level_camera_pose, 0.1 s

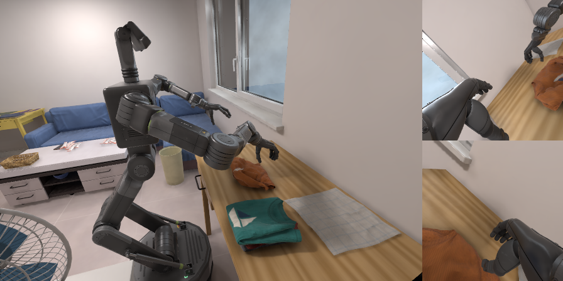R 248 492 880, 9 100 3, 93 -10 34, 52, tips 15 13 124, 21 81 125, 4 80 125, -12 81 121, -27 83 109. L 39 366 1208, 41 90 -13, -87 43 26, 96, tips 15 12 123, 21 -106 124, 4 -106 125, -13 -107 122, -29 -104 102. Base. Camera 1362, -3 39 92, 100 7 0
R562623470509600503593490534052t500500500i500500500m500500500r500500500l500500500 L510592552541590487413543526096t500500500i500500500m500500500r500500500l500500500 B500500500

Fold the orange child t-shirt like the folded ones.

R562624471508600503594491532052t500499500i500501500 Ll501500499
